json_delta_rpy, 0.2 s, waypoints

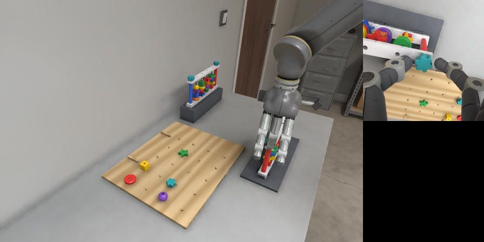R 496 -132 167, 0 0 -100, -7 100 0, 36, tips 0 -31 176, 30 124 157, 0 29 178, -30 124 157. Base. Camera 469 536 595, 40 -76 -52, -88 -47 1

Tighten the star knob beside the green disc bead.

{"arm": {"position": {"x": -0.3, "y": 0.1, "z": 0.1}, "rotation": {"roll": 0.0, "pitch": 0.0, "yaw": 11.0}, "grip": 0.07, "thumb": {"thumb_x": 0.0, "thumb_y": 8.0, "thumb_z": 0.0}, "index": {"index_x": 0.0, "index_y": 0.3, "index_z": -0.2}, "middle": {"middle_x": 0.0, "middle_y": -8.3, "middle_z": 0.0}, "ring": {"ring_x": 0.0, "ring_y": 0.0, "ring_z": -0.1}}}
